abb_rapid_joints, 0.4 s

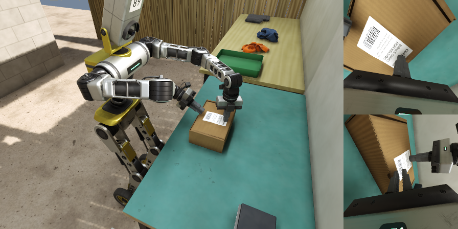R joints 98 -6 -117 111 -145 96 37, 435 62 108, 88 0 -47, 47 1 88, 10. L joints 86 11 -83 58 84 -91 -19, 562 62 98, 2 -3 -100, 91 42 0, 0. Torso joints 420. Base. Camera 640 -700 745, -33 69 -65, 90 43 -1
T_ROB_R: MoveAbsJ [98.2,-6.1,-117.4,110.9,-145.5,96.1,37.4], vmax, fine, tool0;
T_ROB_R: g_MoveTo 10.0;
T_ROB_L: MoveAbsJ [85.6,11.5,-83.0,58.1,83.6,-90.9,-18.7], vmax, fine, tool0;
T_ROB_L: g_MoveTo 0.0;
Set_torso [420.3];
Set_base [0.0,0.0,0.0];

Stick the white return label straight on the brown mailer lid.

T_ROB_R: MoveAbsJ [97.2,-11.1,-121.1,113.2,-144.1,99.7,44.9], vmax, fine, tool0;
T_ROB_L: MoveAbsJ [86.1,11.5,-84.7,57.8,85.0,-89.7,-18.9], vmax, fine, tool0;
Set_base [0.1,0.0,0.0];
